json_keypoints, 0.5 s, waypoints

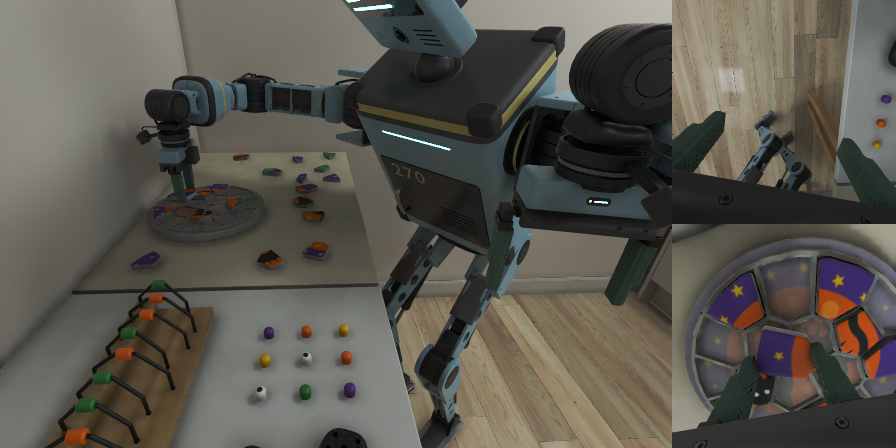R 503 -435 70, -1 -1 -100, -66 -75 1, 51. L 392 363 201, 0 0 -100, 61 -79 0, 110. Base. Camera 773 445 439, -58 -66 -48, -76 65 1
{"right": {"points": [504.5, -434.0, 189.9, 526.6, -407.8, 69.6, 479.7, -461.3, 70.3]}, "left": {"points": [392.3, 363.1, 321.1, 431.3, 311.4, 201.0, 352.4, 414.7, 201.3]}, "base": [0.0, 0.0, 0.000]}

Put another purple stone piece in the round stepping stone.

{"right": {"points": [555.4, -386.9, 176.5, 579.9, -370.2, 56.2, 529.7, -405.2, 56.7]}, "left": {"points": [392.0, 363.3, 321.2, 431.1, 311.4, 201.2, 352.1, 414.7, 201.3]}}
